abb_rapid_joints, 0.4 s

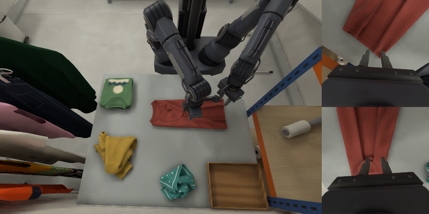R joints -28 43 -4 76 -16 70 -69, 516 -31 75, -1 0 -100, 98 18 -1, 32. L joints -15 21 2 107 -26 55 -25, 435 145 66, 10 -1 -100, -82 -56 -7, 33. Torso joints 385. Base. Camera 830 -150 817, -42 -3 -91, -3 100 -2
T_ROB_R: MoveAbsJ [-27.5,43.1,-3.6,76.1,-16.5,70.4,-68.6], vmax, fine, tool0;
T_ROB_R: g_MoveTo 32.5;
T_ROB_L: MoveAbsJ [-15.0,20.8,1.8,107.0,-25.7,55.2,-24.7], vmax, fine, tool0;
T_ROB_L: g_MoveTo 32.6;
Set_torso [385.0];
Set_base [0.0,0.0,0.0];

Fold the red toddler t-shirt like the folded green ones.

T_ROB_R: MoveAbsJ [-27.3,48.1,0.3,68.4,-18.9,73.9,-81.3], vmax, fine, tool0;
T_ROB_R: g_MoveTo 32.3;
T_ROB_L: MoveAbsJ [-18.0,18.9,-0.7,109.6,-26.5,53.5,-10.4], vmax, fine, tool0;
Set_base [0.0,0.1,0.0];
